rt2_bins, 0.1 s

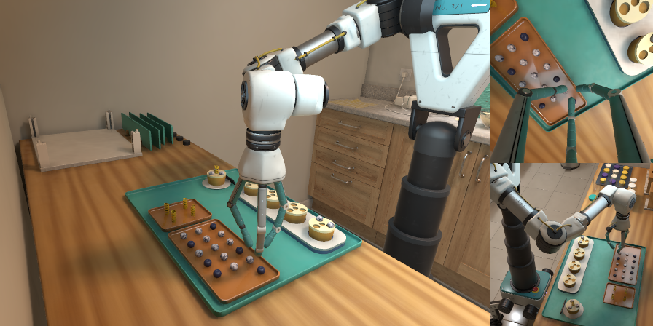R 565 -41 46, -1 0 -100, -44 90 1, 21, tips 0 -17 199, 15 9 199, -15 9 200. Base. Camera 901 371 414, -55 -76 -35, -82 57 4

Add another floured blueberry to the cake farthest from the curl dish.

0 129 127 128 128 128 128 225 128 128 128 128 128 128 128 128 128 128 128 128
